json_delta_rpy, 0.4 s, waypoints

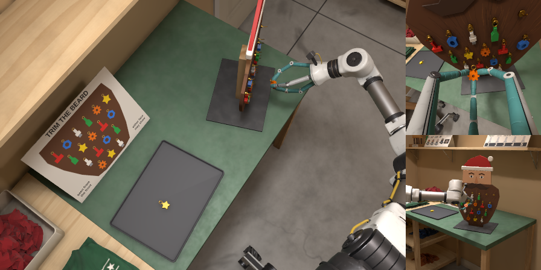R 572 -532 197, 59 54 -59, 15 -80 -58, 21, tips 0 -16 199, 15 8 199, -15 9 199. Base. Camera 195 87 1415, 31 -23 -93, -66 -75 -3

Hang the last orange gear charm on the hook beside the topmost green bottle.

{"arm": {"position": {"x": 73.8, "y": -64.6, "z": 49.2}, "rotation": {"roll": -1.1, "pitch": -15.7, "yaw": -7.1}, "grip": 0.04, "thumb": {"thumb_x": 0.0, "thumb_y": 10.0, "thumb_z": -3.5}, "index": {"index_x": -13.2, "index_y": -8.6, "index_z": -5.0}, "middle": {"middle_x": 12.9, "middle_y": -7.8, "middle_z": -4.7}}, "base": {"forward": 0.0, "left": -0.4, "turn_left": 0.0}}
